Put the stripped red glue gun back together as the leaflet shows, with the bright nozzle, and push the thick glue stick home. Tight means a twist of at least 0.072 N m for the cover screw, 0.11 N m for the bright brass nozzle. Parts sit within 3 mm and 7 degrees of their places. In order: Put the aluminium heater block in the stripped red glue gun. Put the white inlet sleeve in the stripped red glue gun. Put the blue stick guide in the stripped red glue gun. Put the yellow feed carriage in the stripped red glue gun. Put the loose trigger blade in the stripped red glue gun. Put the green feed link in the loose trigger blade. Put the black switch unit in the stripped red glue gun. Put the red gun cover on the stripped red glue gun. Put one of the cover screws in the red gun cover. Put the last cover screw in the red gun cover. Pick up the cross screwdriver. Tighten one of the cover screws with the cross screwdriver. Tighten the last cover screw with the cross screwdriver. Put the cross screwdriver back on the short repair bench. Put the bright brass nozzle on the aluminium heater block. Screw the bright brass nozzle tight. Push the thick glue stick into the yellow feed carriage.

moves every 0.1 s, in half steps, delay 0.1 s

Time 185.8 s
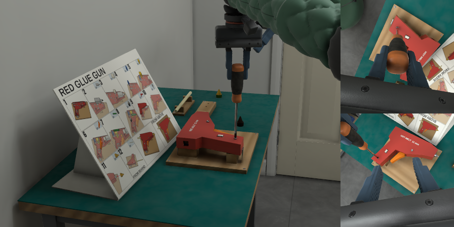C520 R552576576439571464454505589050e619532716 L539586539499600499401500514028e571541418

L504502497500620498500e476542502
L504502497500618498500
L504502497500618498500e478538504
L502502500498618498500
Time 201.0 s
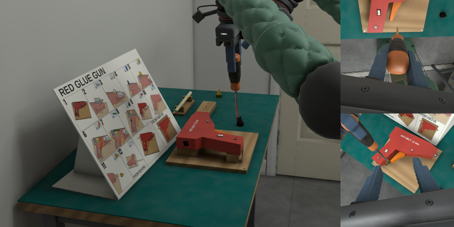C520 R552576576439570464454505589050e619532716 L538582549513597521550475583028e561561420

R488514490505508503500 L502508569540568459500
R476528480509514505500 L506502562532562460500e435576584
R465540473507512505500 L508496545521544470500e452548573
R459546474 L509492531513526480500e468532552
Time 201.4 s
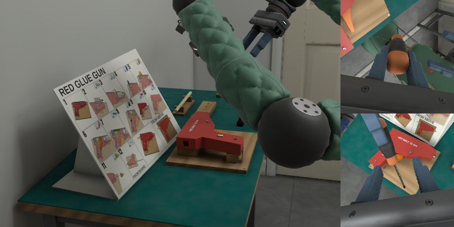C520 R547581573436571471459501591050e612529709 L537584565556577531568436536028e546580436

R464540482 L509492517504512489500e483520529
R474530488 L508496509501506496500e489510520
R487514494500500500500
R495504497500500500469
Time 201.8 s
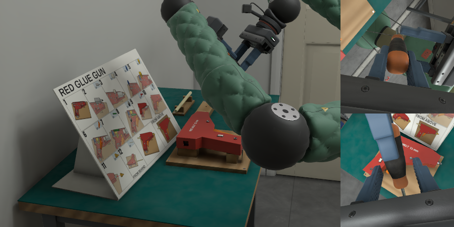C520 R540589570435570472461500592050e606531706 L538584568564571528566430528028e544581440

hold
hold
hold
hold
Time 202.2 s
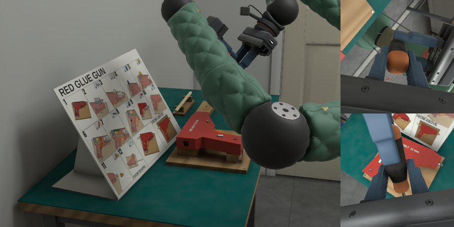C520 R540590569435570472461500592031e605532705 L538583568564571528566430528028e544581440

hold
hold
hold
R504496501
R505496503
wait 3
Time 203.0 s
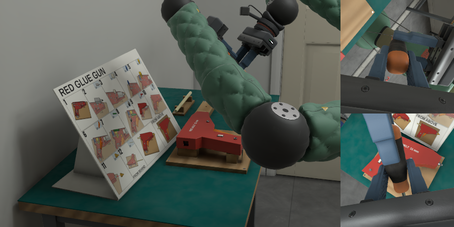C520 R540590569435570472460500592031e605532705 L538583568564571528566430528028e544581440

L502498498500500500522
hold
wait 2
L502496502
hold
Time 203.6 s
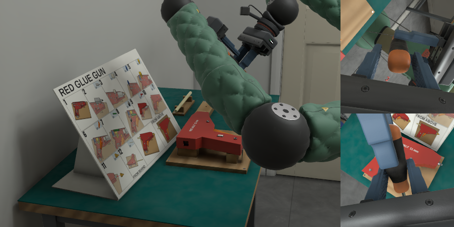C520 R540590570435570472461500592031e606532706 L538584568564571528566430528050e544581440

L496490499
L485478492
L471462485
L458446479
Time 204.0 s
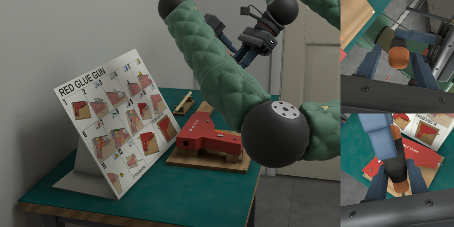C520 R540590570435570472461500592031e605532706 L535581567564571528566430528050e544581440

R495500509500502500500 L456444479e496478515
R483504529502504498500 L467456485
R467512558503518493500 L478470492
R452524589504542487500e504512513 L489484498
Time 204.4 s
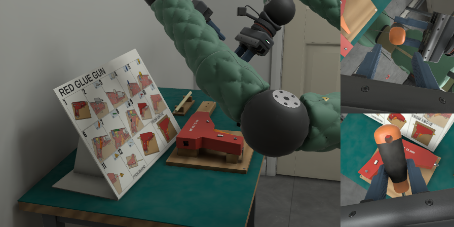C520 R537591574435571474463500593031e606533707 L527571563564571528566430528050e544576442

R443534607503560483500e498504500
R440540614503570479500e489504494
R438542614500576478500e480506487
R436544614498578476500e471514487
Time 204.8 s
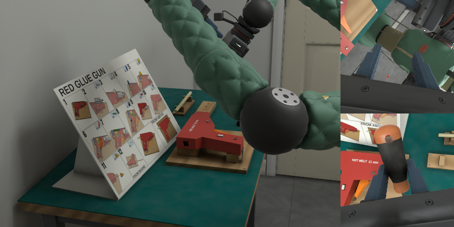C520 R525599596440580503506501600031e607534709 L526570563564571528566430528050e544575442

R435546608494576477500e467522485
R435548604490576477500e463530486
R433546595489576482500e459536485
R427550594485578482500e452542482
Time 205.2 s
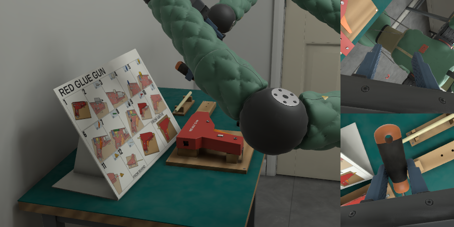C520 R510609618463589525557501582031e603537707 L526570563564571528566430528050e544575442

R423550586483576485500
R422552578482576487500
R417552571478576492500
R412554566479574495500
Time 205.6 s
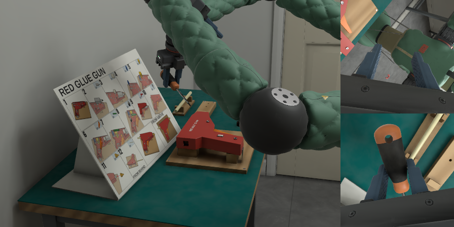C520 R494621636489596527592500538031e595545705 L526570563564571528566430528050e544575442

R408556558477574498500e444564471
R405556549476574500500e441566463
R405556540478566504500e440568459
R416556531487550504500
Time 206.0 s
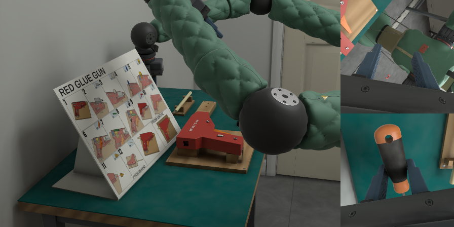C520 R473633648503599511599499484031e585557700 L526570563564571528566430528050e544575442

R436546517493530505500
R466534506497512505500
R488522500
R498516500
